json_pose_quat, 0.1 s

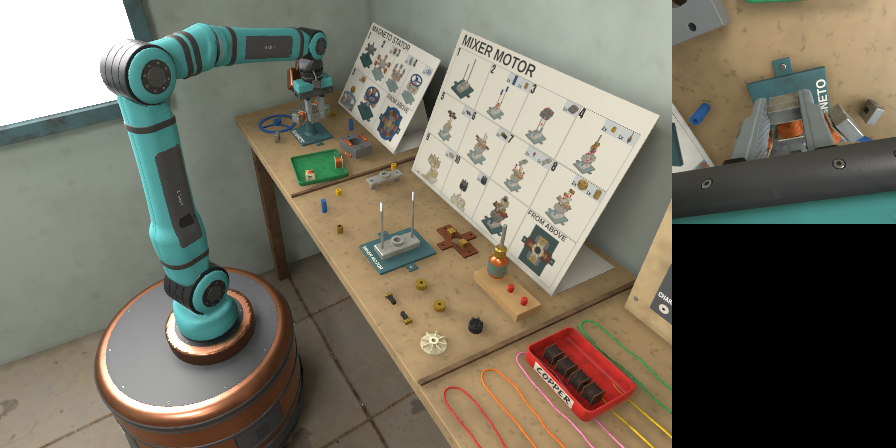R 387 467 98, 0 0 -100, -90 -45 0, 28. Camera 545 -952 802, -7 78 -63, 100 3 -7
{"arm": {"position": [0.387, 0.467, 0.098], "rotation": [0.001, 0.850, -0.527, -0.001], "gripper": 0.028}}

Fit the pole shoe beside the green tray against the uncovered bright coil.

{"arm": {"position": [0.387, 0.467, 0.097], "gripper": 0.038}}
